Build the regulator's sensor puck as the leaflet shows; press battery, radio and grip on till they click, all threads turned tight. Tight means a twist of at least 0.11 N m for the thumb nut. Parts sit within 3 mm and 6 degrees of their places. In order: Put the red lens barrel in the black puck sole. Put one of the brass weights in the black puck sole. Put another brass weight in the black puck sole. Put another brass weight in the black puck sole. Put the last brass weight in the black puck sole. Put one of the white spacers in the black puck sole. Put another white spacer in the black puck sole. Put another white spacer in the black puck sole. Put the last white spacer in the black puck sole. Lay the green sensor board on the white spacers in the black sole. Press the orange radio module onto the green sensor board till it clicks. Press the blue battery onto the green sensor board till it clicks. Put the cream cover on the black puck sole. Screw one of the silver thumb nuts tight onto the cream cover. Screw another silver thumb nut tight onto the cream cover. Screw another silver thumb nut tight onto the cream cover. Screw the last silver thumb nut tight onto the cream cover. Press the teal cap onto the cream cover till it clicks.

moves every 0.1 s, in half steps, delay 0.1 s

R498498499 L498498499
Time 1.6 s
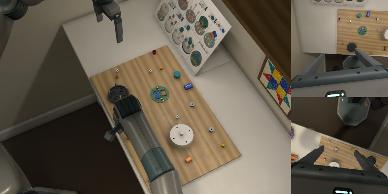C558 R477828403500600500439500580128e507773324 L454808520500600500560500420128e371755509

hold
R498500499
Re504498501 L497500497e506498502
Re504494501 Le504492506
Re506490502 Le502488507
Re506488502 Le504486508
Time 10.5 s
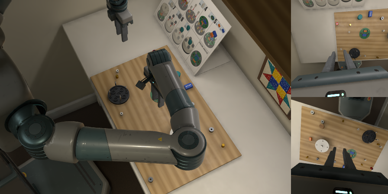C558 R504838452499600500447500585028e519762370 L467827527500600500550500413034e393737567

R619556444501518498500 L589606548501524498500
R620556442501518498500e491520456 L588606550501524498500
R619554444501518498500 L586606549501524498500
R617554443499518497500 L582606548501522498500
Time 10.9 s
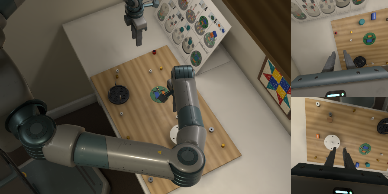C558 R524848443499600500456499590028e517767360 L482845535499600499538500407034e404750563

R617554443499520497500 L578604544501522496500
R618552446501520498500 L567598538501518496500e558584447
R618554446501520498500 L555586531501516496500
R611554448501518498500 L537564522
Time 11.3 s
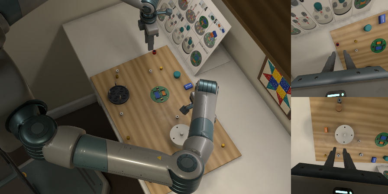C558 R544857434499600500466500594028e516770355 L495862542499600499527499404034e414766556

R603552453499516497500 L524542515503506499500
R586548459499514497500 L510522508503504499500
R569542468501510498500 L503508503
R549532478501508498500
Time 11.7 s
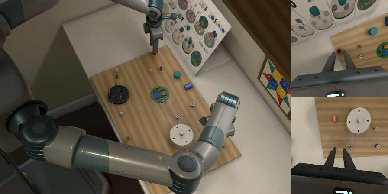C558 R561866426499600500475500597028e516775357 L499870544499600500523500403034e419773550

R531520486
R515510493
hold
hold
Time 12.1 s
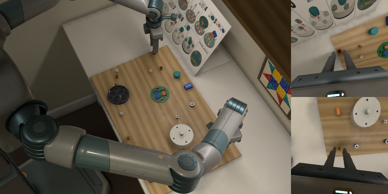C558 R567870424500600500477500597028e516777359 L499870545500600500522500403034e419773550

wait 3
R496496500
R496494500 L496496500
hold
R496494500
hold
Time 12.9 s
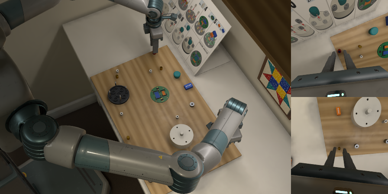C558 R567870424500600500477500597028e516777359 L499870545500600500522500403034e418773550

hold
hold
R500514500 L496516500
R500528500 L496534500
R500536500 L496542500
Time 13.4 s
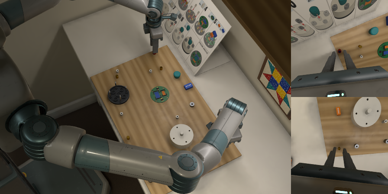C558 R567871424500600500477500597028e516777359 L499871545500600500522500403034e418773550

R500530500 L498536499
R497518501
L498508499
R496500500
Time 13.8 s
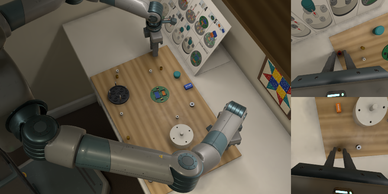C558 R567876424500600500477500597028e516780360 L499877545500600500522500403034e419778549

R497498501500502500481 L496498500500500500481
hold
hold
hold
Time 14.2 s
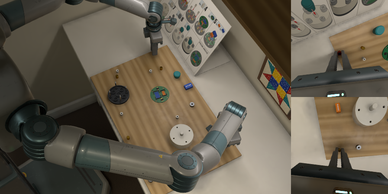C558 R567876424500600500478500598012e516780360 L499877545499600500522500403017e419778549

L498498499
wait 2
L498484499
L496466499
L493440495499502497500e498460512
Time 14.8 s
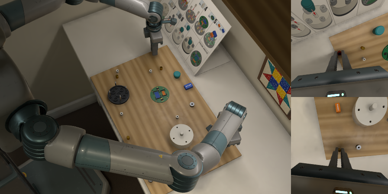C558 R567876424500600500478500598012e516780361 L499877545499600500522500403017e419778548

L486424486499504497500
R496498499 L474422471500508500500
L464432454500514500500
L450456434499520502500
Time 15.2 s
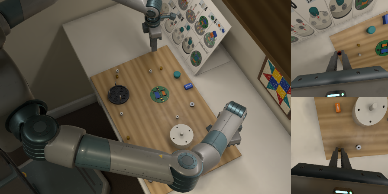C558 R567876424500600500478500598012e516780361 L498866543501600500521500402017e417770552

L436476419500526500500
Re501506509 L426492402499532502500e483476517
Re502498511 L418496393500534500500e486478510
L415498385497536501500e491480507
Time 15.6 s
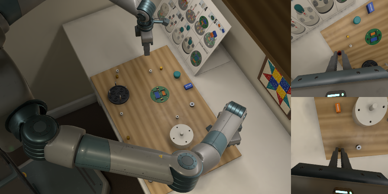C558 R567876424500600500478500598012e516780360 L489861531500600501507501400017e413763556

L413498384497536501500e500486500
L413498384497536501500e504488495
L415498385499536502500
L417500390499536502500
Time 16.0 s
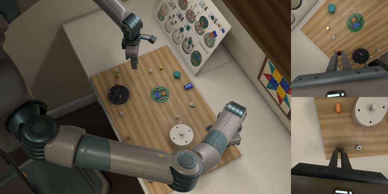C558 R567876423500600500478500598012e516780361 L476861512501600500487500401017e412759557

L423498398499532502500
L434498413499528502500
L446498428498522499500e520498480
L461498449498516499500
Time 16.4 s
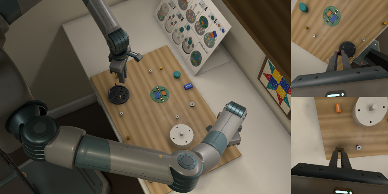C558 R567876423500600500478500598012e516780360 L463861494500600501468501405017e414759555

L474498467498510499500
L483500483499506502500
hold
hold
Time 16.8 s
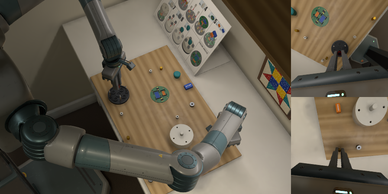C558 R567876424500600500478500598012e516780361 L458861487500600500461500408017e416758553

hold
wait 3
L497508501
L497518501
L497536501
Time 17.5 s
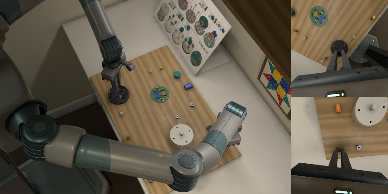C558 R567876424500600500478500598012e516780361 L458861487500600500461500408017e417758552

L497548501
L497556501
L498554499
L498544499
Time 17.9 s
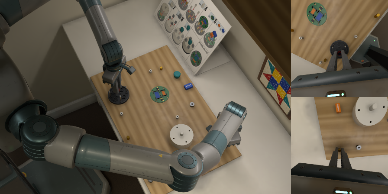C558 R567876424500600500478500598012e516780361 L458868487499600500461500408017e417763552

L498534499
L497522501
L497514501501500498500
hold
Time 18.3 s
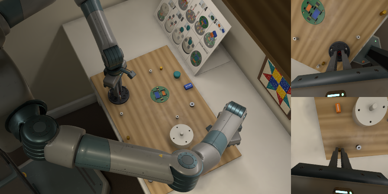C558 R567876424500600500478500598012e516780361 L458875487500600500461500408017e418769551

hold
hold
L498498499500500500506
hold
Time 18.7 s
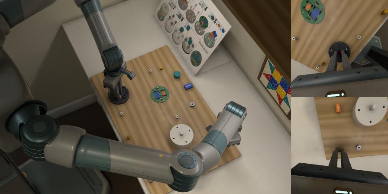C558 R567876424500600500478500598012e516780361 L458876487500600500461500408017e418769551

hold
hold
R497494501 L497496501
R497482501 L497486501
R497466501 L497472501e499476504
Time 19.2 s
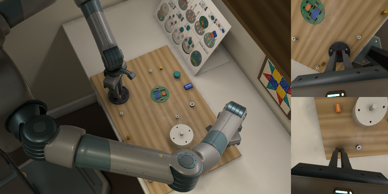C558 R567876424500600500478500598012e516780361 L458876487500600500461500408023e418769551

R492440504 L497450501
R482424508500502500500 L496436499
R463420518500504500500 L496432499
R446430529498508499500 L497442501
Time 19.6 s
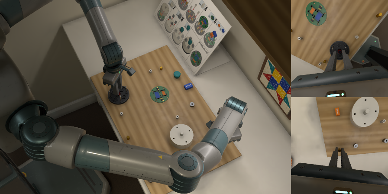C558 R566867425500600500478500598012e516777359 L458868487500600500461500408023e417764552

R424454542498512499500 L503462503500502500500
R408476553498516499500e503486510 L509480510500506500506
R391492564499520502500e505494521 L523494519500512500500
R380498570499522502500 L534498528500520500500
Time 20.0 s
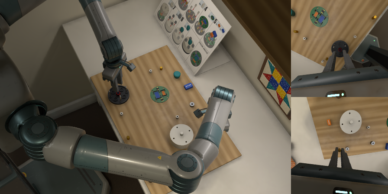C558 R554860431501600500485500599012e516773357 L459862488500600500459500409029e417759552

R374498575501522503500 L552500539500528500500
R372498574500522500500 L567500549500534500500
R372496574500522500500 L581498558500540500500
R369498575500522500500 L589498563500544500500e511512489
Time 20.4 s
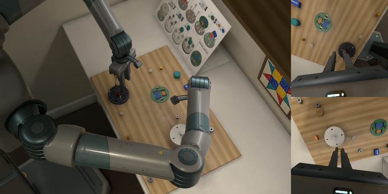C558 R534860443500600500498500600012e517772361 L468862494500600500445500416029e417759552

R369498575500522500500e509508567 L593500567499548497500e514516484
R369498575501522503500e508508576 L596504568499550497500
R372496574499522502500 L596510568501550498500
R372498574499522502500 L596516568501548498500
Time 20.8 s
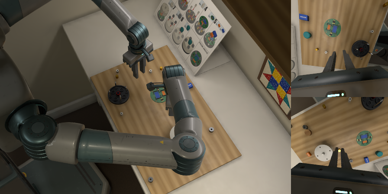C558 R513860455501600500510500599012e519774371 L484863505499600499425499434029e419761551

R370498573500522500500 L589522563501546498500
R369498575502522501500 L585526559501542496500
R369498575502522501500 L568526551501536496500
R369498575500524500500 L557524543501530496500
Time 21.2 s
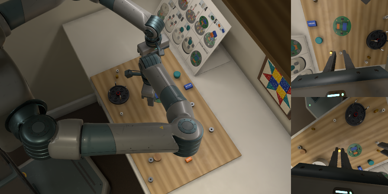C558 R492860467500600500523500597012e519776387 L499866516499600499411499455029e423769545

R371498576500524500500e478520622 L540518530501522498500e524528464
R371498576500522500500e472516626 L526512521501516498500
R377498572500520500500
R386498564500520500500
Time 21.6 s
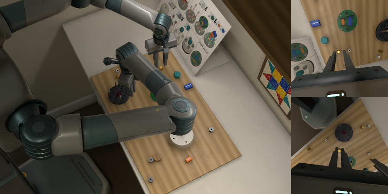C558 R471860480500600500535500594012e516780406 L506870521500600499406499467029e427774540

R402498555502518501500
R420498543502514501500
R443498532502510501500 L498498499
R463498520
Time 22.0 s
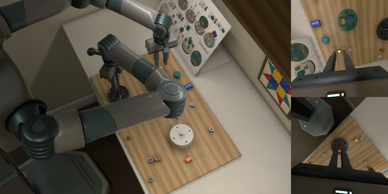C558 R456860488500600500544500590012e510782423 L506870521500600499405500467029e427774539

R479498511
hold
hold
hold
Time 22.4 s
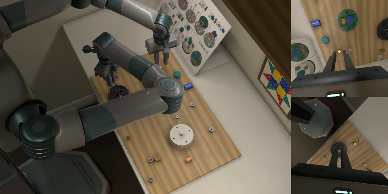C558 R452860490500600500546500589012e507783428 L506870521500600499405500467029e427774539

hold
hold
R501500498
L499498497
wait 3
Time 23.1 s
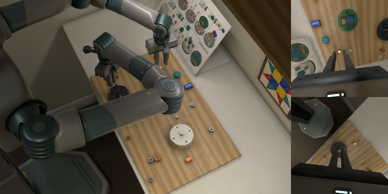C558 R452860490500600500546500589012e507783427 L507870521500600499405500467029e427774539

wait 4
R498506499 L498514499
R496518499 L497528501
R496536500 L497536501
R496550500 L496530499
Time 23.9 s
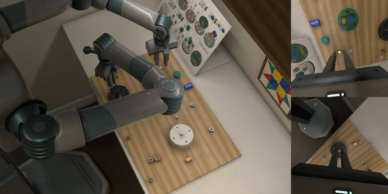C558 R452862490500600500546500589012e507784427 L507873521500600499405500467029e428775538

R496556499 L496518499
R498554499 L498508499502500501481
R498544499
R498532499
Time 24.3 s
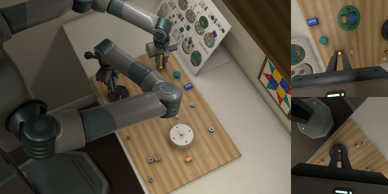C558 R452871490500600500546500589012e506790427 L507876521500600500405500467012e428778537

R498522499500500500500 L496498499
R498512499
R498506499
hold
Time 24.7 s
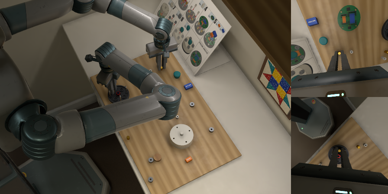C558 R452875490500600500546500589012e505793427 L507876521500600500405500467012e428778537

hold
hold
R498498499500500500506
hold
hold
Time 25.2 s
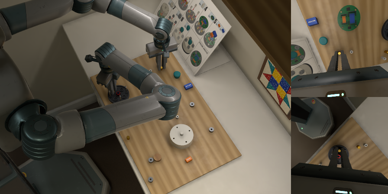C558 R452875490500600500546500589018e505793427 L507876521500600500405500467012e428778537

hold
R500496500
R500486500
R498472499 L498496499
R498454499 L498484499
R498440499 L496466499
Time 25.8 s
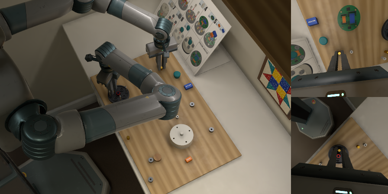C558 R452873491500600500546500589018e505792427 L507876521500600500405500467012e428778537

R498438499 L493442495501502498500
R499446497 L486424493501506498500e495450519
R499464491 L474422484500512500500
R503482482500500500511 L461432479500518500500
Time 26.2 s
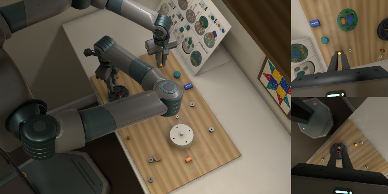C558 R452864491500600500546500589018e507786427 L506869521500600500405500468012e427773540

R507494464 L444456466499526502500
R514498445500502500500 L432476460499532502500
R521498420 L420490451499540502500e471478536
R529498400 L411496447500544500500e470482536
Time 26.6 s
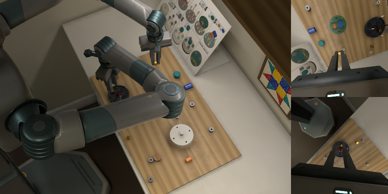C558 R453862486500600500546500589029e509785423 L499860516500600501402500481012e423766546

R535498383 L407498442498546499500e474482531
R538498371498502499500 L406498443498546499500
R540500363 L406500443499546502500
R540502363498502499500e524486355 L406500443499546502500
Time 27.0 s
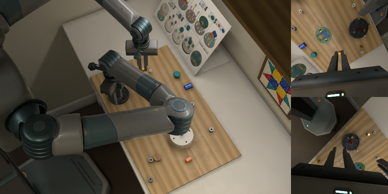C558 R459862469500600501547500588029e515784406 L484860507501600500400501506012e418761551

R538508369 L411498446499544502500
R535514378498502499500 L416498450499542502500e490492509
R528526395 L428498458499536502500
R521534414 L440498467499528502500
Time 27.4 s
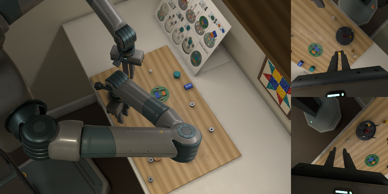C558 R466863447500600500548500588029e518783382 L470860498501600500405501531012e415760555

R516536440500502500500 L457500478499520502500
R510530461 L470500484499512502500
R505518481
L491498496
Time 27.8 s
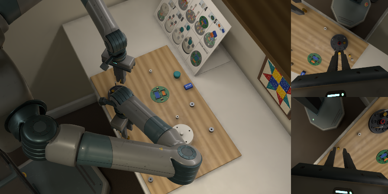C558 R469869435500600500548500587029e517785367 L462860494500600500410500544012e414759555

R499500497 L496498499500502500500
hold
hold
hold
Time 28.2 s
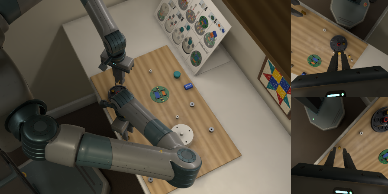C558 R470870434500600500549500587029e516785365 L461860493500600500411500545012e414759555

hold
hold
R497498503 L497498503
hold
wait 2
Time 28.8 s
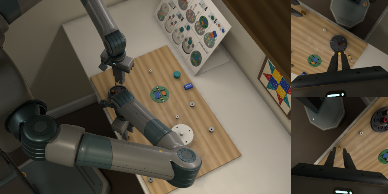C558 R470870434500600500549500587029e516785366 L461860493500600500411500545012e414759555

R496498500
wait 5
R498514499 L496508500
R496530499 L497518501
R496538499 L497536501
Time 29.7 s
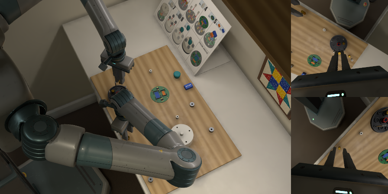C558 R470870434500600500549500587029e516786366 L461860493500600500411500545012e414759555

R496532499 L500548500
R497518501 L498556499
R497508501500500500481 L498554499e507536492
L496544500
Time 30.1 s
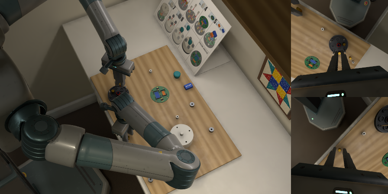C558 R470876434500600500549500587029e515789366 L462867493500600500411499545012e415765554

L497532501
L498522499
L498514499
hold
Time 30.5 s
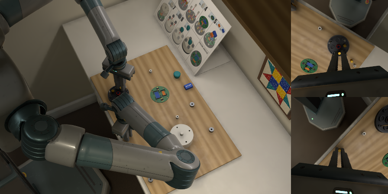C558 R470876434500600500549500587012e515789366 L461874493500600500411500545012e415768554

hold
hold
L497498501498500499506
hold
